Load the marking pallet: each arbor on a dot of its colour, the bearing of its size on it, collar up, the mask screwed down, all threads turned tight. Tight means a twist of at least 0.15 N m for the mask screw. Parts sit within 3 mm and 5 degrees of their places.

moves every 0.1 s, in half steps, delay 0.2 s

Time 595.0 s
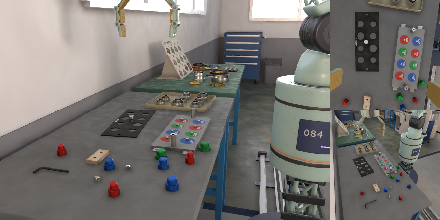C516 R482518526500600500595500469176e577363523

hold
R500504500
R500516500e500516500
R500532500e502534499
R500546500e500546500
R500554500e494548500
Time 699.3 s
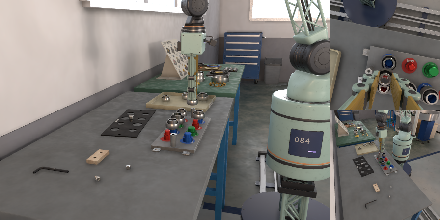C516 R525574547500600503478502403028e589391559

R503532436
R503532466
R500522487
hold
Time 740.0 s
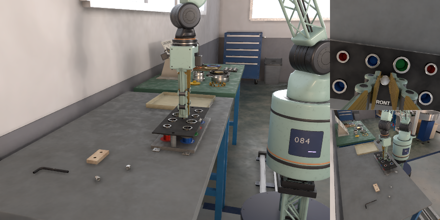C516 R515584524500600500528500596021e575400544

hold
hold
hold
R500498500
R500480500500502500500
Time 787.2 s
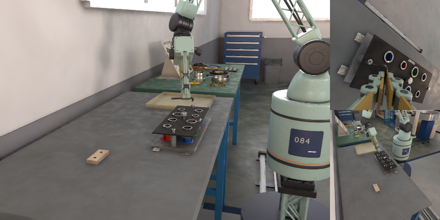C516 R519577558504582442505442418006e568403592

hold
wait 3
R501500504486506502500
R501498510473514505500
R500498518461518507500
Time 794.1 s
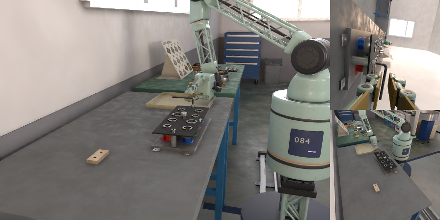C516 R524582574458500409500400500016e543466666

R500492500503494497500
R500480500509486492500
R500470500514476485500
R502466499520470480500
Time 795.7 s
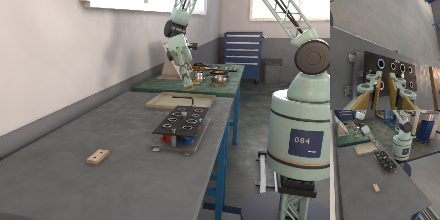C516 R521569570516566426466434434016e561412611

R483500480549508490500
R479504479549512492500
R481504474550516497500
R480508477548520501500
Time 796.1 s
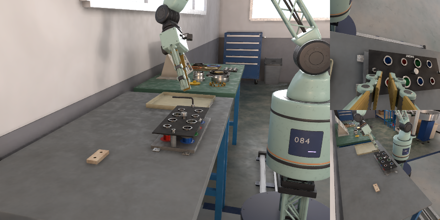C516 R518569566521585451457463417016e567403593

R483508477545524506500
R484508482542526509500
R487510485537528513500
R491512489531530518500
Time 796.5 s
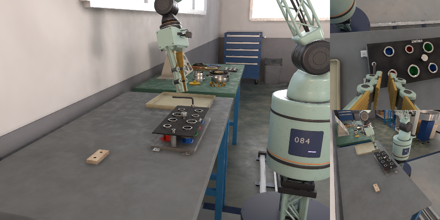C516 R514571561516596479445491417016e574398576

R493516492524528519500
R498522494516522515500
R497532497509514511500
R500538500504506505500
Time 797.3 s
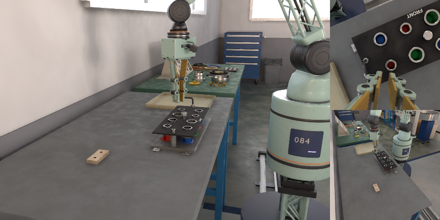C516 R511580559500600500427500432016e576397564

hold
R504500526500500500484
R513500555
R540500574
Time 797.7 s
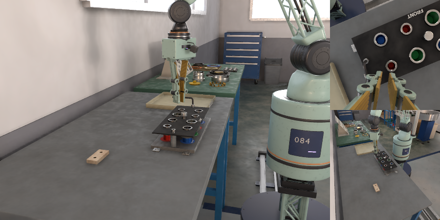C516 R512580559500600500427500432016e576397564

R567500572
R592500545
R603500509
R595498460
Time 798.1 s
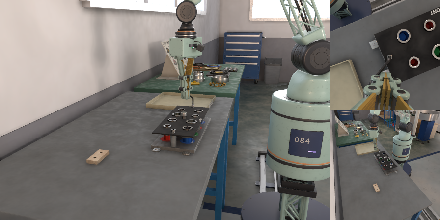C516 R524581574499600498427498432000e583393573

R572500427
R530502403
R489502398
R445500415
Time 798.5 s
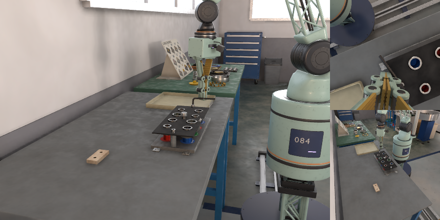C516 R538581564498600500427499432000e591390568

R415500444
R400502491
R403502531
R428502573
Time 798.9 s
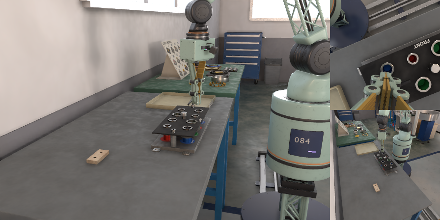C516 R526580550500600502427502432000e585393558

R465502594
R514500599
R553500586
R587500552
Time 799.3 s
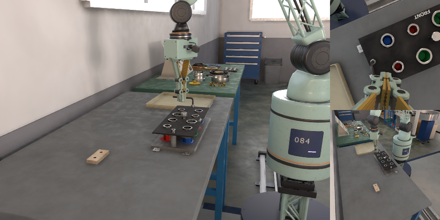C516 R515581565502600499427500432000e576397566

R601500513
R595498466
R573500429
R533500403
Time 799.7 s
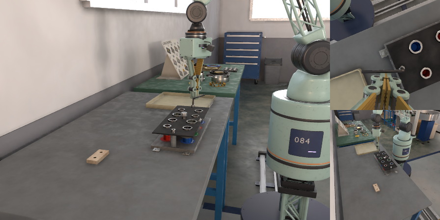C516 R532581573499600499427498432000e585392573

R492500399
R445500415
R416502443
R400504488
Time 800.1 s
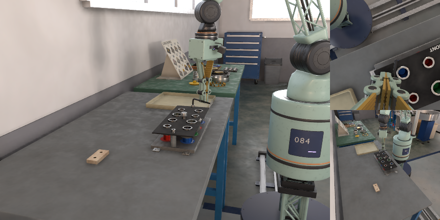C516 R536581554499600502427500432000e590390562

R403502528
R427502571
R463500595
R511500602
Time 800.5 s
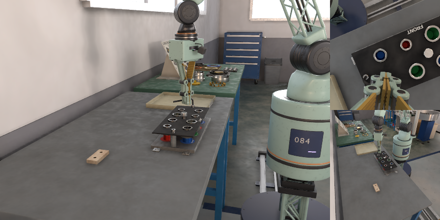C516 R517581554502600501427502432000e579396560

R550500589
R585500553
R602500515
R598500466
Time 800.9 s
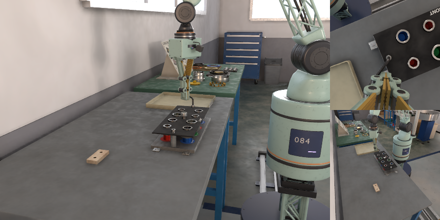C516 R521581573500600498427499432000e579395571

R575500430
R534500405
R493500400
R448500415
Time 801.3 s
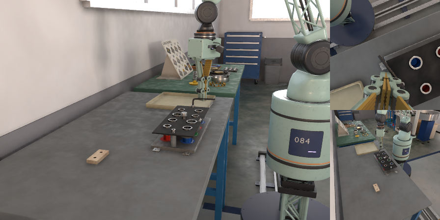C516 R538581564498600500427499432000e590390568

R417502440
R400504485
R403502528
R427500571
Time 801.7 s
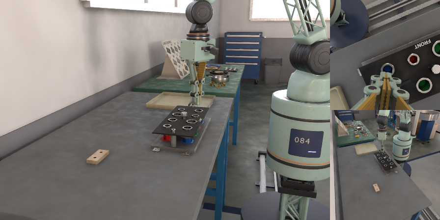C516 R527581549500600502427501432000e585393558

R460500592
R509500600
R550500589
R584500555
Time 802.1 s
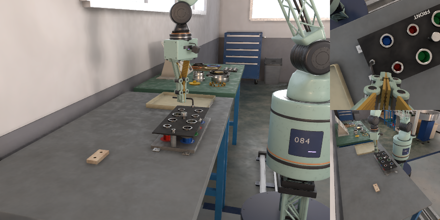C516 R514581564502600499427500432000e576397566

R599500517
R597500469
R577500433
R537500405
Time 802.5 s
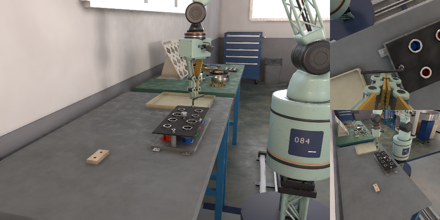C516 R531582573499600499427498432000e584393573

R496500400
R450502414
R419502440
R401502483
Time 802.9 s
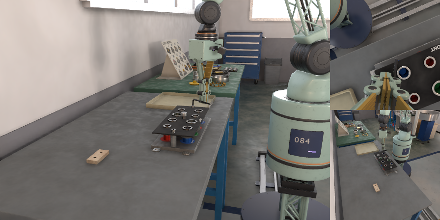C516 R536581555499600502427500432000e589391562

R402500518
R426502543
R456502543
R482500528
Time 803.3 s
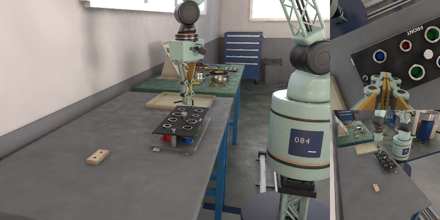C516 R517582553501600501427501432000e579396559

R494500511
hold
hold
hold
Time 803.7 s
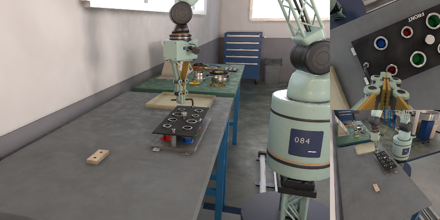C516 R514582558501600499427500432000e575397564

hold
hold
hold
hold
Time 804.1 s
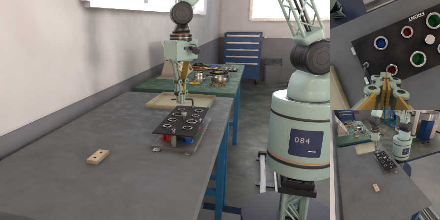C516 R514582558500600500427500432000e576397563

hold
hold
hold
hold
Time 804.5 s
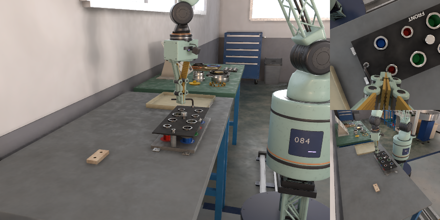C516 R514582558500600500427500432000e576397563

hold
hold
hold
hold
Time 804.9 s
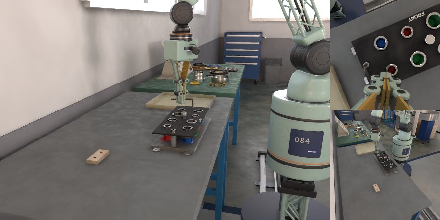C516 R514582558500600500427500432000e576397563

hold
R498500510
R497500521500502500500
R498500528500508500500
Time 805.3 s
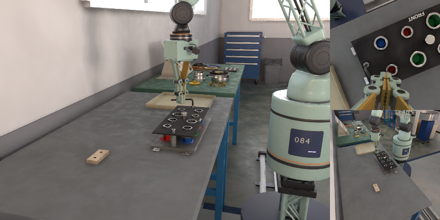C516 R514582558500600500427500432000e576397563

R499500527500516500500
R500500524500526500500
R503500521500536500500
R505500522503540500500
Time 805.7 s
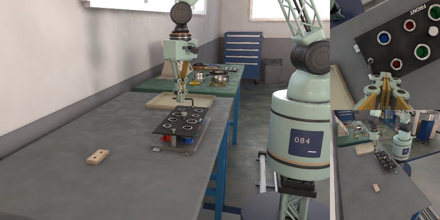C516 R513582563500600499422500438000e575397566

R507500520503542500500
R507500520502542499500
R510502521502540499500
R511502519502536499500
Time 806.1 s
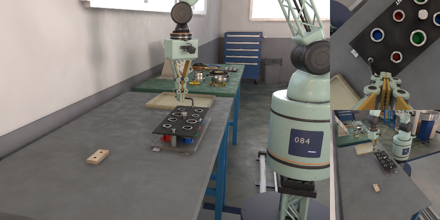C516 R514582566500600499407500463000e576397568

R512502516503528500500
R509502511502516499500
hold
hold
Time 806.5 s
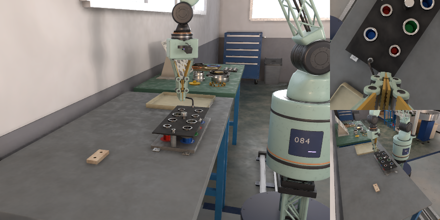C516 R515582569500600500401500485000e577396570

R503482503
R503462500500498500500
R512462495500482500500
R522478489502464499500
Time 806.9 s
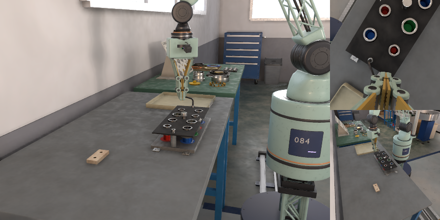C516 R515580569500600499401500486000e578396570

R528494484502448499500
R534496481500442500500
R531502484500446500500
R525504486500458500500
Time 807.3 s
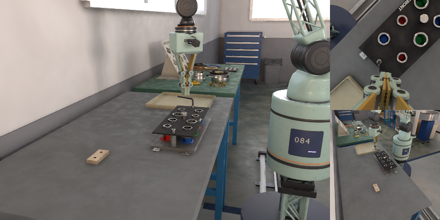C516 R520575567500600500409500459000e584393569

R515502493500476500500
hold
R500500500
hold
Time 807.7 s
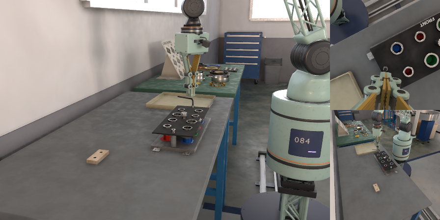C516 R524576564499600500422499437000e588391567

R500500500499500498522
R500500500
hold
hold
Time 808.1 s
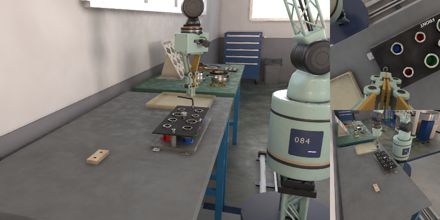C516 R524576564500600500422500437003e588391567

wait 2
R500502500
R500512500
R500522500
R500526500
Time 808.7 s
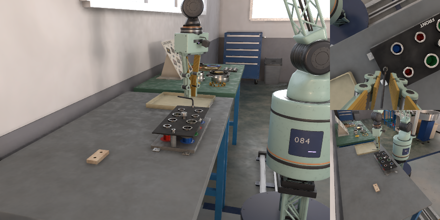C516 R524576564500600500422500437022e587391567

R500522500
hold
R500504500
hold
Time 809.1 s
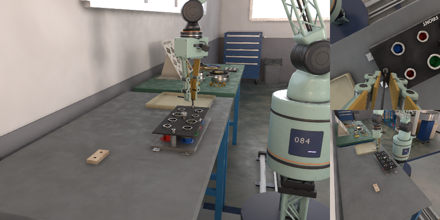C516 R524580564500600500422500437022e583393567

hold
R500500500500500500478
hold
hold
hold
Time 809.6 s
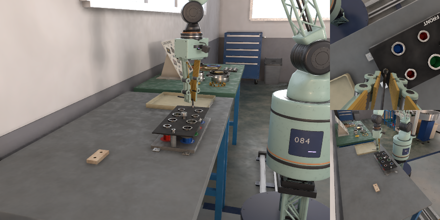C516 R524581564500600500422500437022e582394567

hold
hold
hold
R498496501
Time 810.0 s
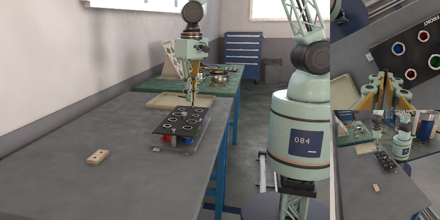C516 R524581564500600500422500437005e582394567

R498490501
R498482501
R499476498500498500500
R496472483501488502500
R490472464500474500500
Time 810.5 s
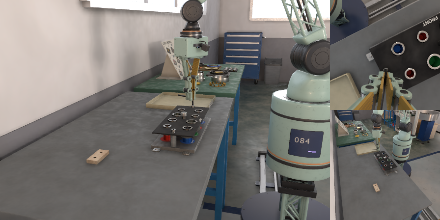C516 R524579565500600499422500437005e583393567

R484472435502452499500
R477480409500434500500
R474486393499422498500
R474490393497422500500
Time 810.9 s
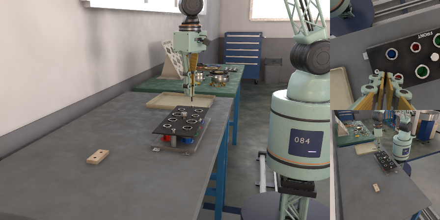C516 R522573555500600501441501420005e588391564

R474494393494422500500
R474498393494422500500
R473500394494420500500
R473502394494420500500
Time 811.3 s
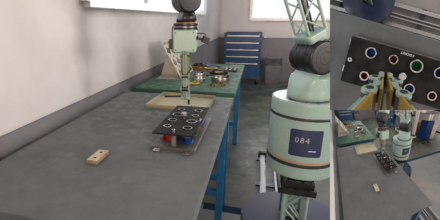C516 R516571533500600502493502400005e586393552

R474502393494420500500
R473504392494420500500
R471506393494422500500
R473508394494422500500
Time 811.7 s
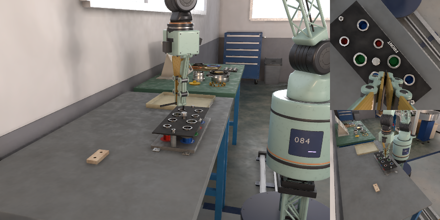C516 R510571511500600502549502413005e582397541

R474512396496424501500
R475512403496428501500
R481516426496446501500
R487516451496464501500
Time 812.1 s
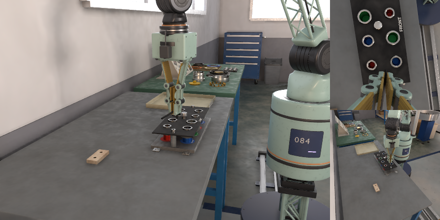C516 R505573489501600502588500452005e576402529

R493512477494482502500
R496504493496494501500
hold
hold
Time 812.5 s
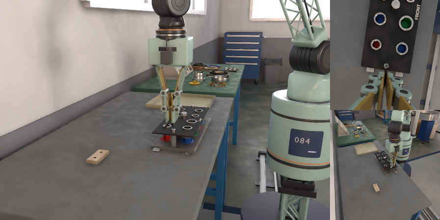C516 R502575480500600501596500473005e573406522

hold
hold
hold
R503508510497502500500
R506514519496504501500
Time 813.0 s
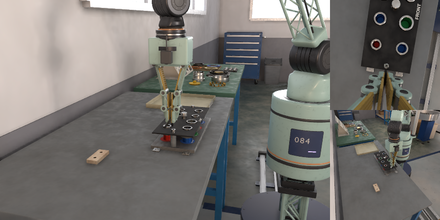C516 R502575480500600500596500473005e573406523

R503514516494504502500
R502510506
R500508500
R500510500
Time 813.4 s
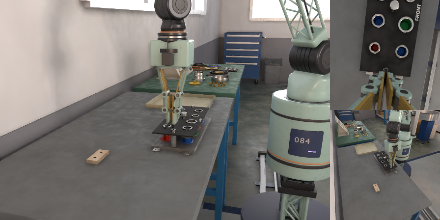C516 R503577483499600497596500471005e573406525

R500508500
R500508500
hold
R500502500500500500500
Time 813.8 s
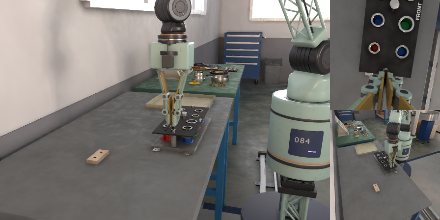C516 R503579483499600498596500471005e572406524

hold
hold
R500500500500500500510
hold
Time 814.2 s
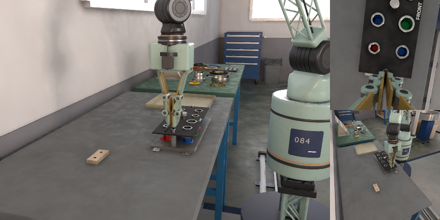C516 R503580483500600498596500471005e572407524

hold
hold
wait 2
R500492500
R500482500
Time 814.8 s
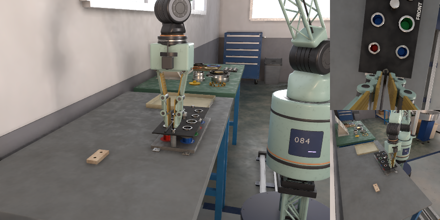C516 R503580483499600498596500471016e572407524

R500474500
R502472496500504500500
R512476477502522499500
R523484456503542497500
